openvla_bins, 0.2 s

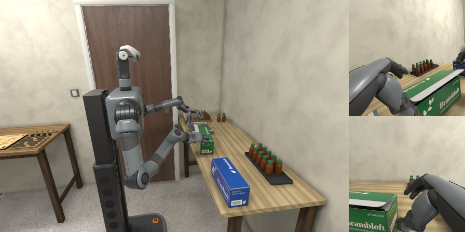R 172 165 1195, 38 46 80, 92 -27 -27, 58, tips 17 10 124, 27 84 125, 6 84 125, -16 85 121. L 179 36 1489, 23 90 -36, -84 38 40, 95, tips 17 10 123, 29 -101 125, 6 -103 125, -18 -103 121. Base. Camera 1535, -3 -95 -32

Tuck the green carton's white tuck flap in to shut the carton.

128 128 128 128 128 128 153 128 128 128 128 128 128 128 128 128 128 128 128 129 124 107 147 148 125 252 128 128 128 128 128 128 128 128 128 128 128 128 128 128 128
